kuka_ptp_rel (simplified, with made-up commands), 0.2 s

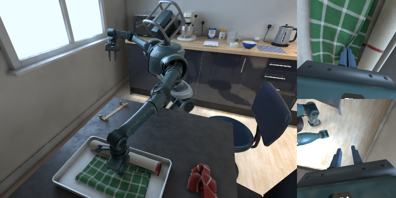R joints 113 64 -89 115 -72 95 -32, 403 -249 241, 11 14 -98, 99 -9 10, 30. L joints 91 58 -121 28 -58 78 -71, 468 644 30, 3 -8 -100, -59 -80 5, 2. Torso joints 273. Base. Camera 466 1124 705, -22 -81 -54, -96 26 0

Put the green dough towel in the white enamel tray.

L: PTP_REL {A1 1.17, A2 0.84, A3 -0.36, A4 1.87, A5 -0.71, A6 -0.12, A7 0.93}
L: GRIP(0.0)
